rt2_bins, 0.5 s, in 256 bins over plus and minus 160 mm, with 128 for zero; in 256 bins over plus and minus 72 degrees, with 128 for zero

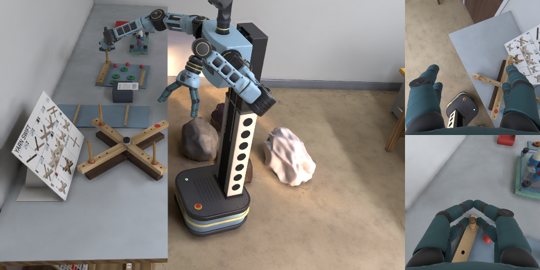R 526 -703 133, 6 -76 -64, -100 -7 0, 0, tips 19 -4 131, 19 8 131, -19 13 131, -19 -12 131. L 402 469 436, 42 24 -88, 73 -67 16, 112, tips 19 66 131, 19 -66 131, -19 -66 131, -19 66 131. Base. Camera 744 1555 1196, -30 -73 -61, -94 32 7

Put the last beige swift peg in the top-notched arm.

0 125 142 172 128 128 132 255 128 128 128 128 128 128 128 128 128 128 128 128 128 128 128 128 128 128 0 128 128 128 128 128 128 128 128 128 128 128 128 128 128 128
